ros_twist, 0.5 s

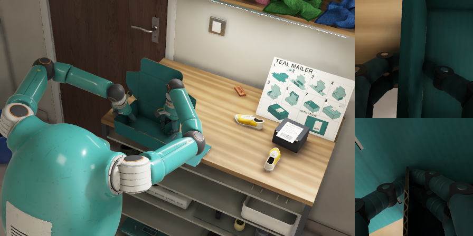R 550 -93 899, -7 6 -100, 49 87 2, 0, tips 0 -16 144, 12 2 145, -12 -1 144. L 521 103 909, 42 8 -90, -5 -99 -11, 13, tips 0 18 142, 12 -13 145, -12 -12 145. Base. Camera -824 -768 2261, 70 32 -64, 46 -89 6

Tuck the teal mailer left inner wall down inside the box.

right_twist: {linear: {x: 0.003, y: 0.002, z: 0.013}, angular: {x: 0.00, y: -0.01, z: 0.00}}
right_gripper: {position: 0.000}
right_thumb: {thumb_x: 0.000, thumb_y: 0.000, thumb_z: 0.000}
right_index: {index_x: 0.000, index_y: 0.000, index_z: 0.000}
right_middle: {middle_x: 0.000, middle_y: 0.000, middle_z: 0.000}
left_twist: {linear: {x: 0.000, y: 0.000, z: 0.000}, angular: {x: 0.00, y: 0.00, z: 0.00}}
left_gripper: {position: 0.009}
left_thumb: {thumb_x: 0.000, thumb_y: 0.000, thumb_z: 0.000}
left_index: {index_x: 0.000, index_y: 0.002, index_z: -0.004}
left_middle: {middle_x: 0.000, middle_y: 0.001, middle_z: -0.002}
cmd_vel: {linear: {x: 0.000, y: 0.000}, angular: {z: 0.000}}
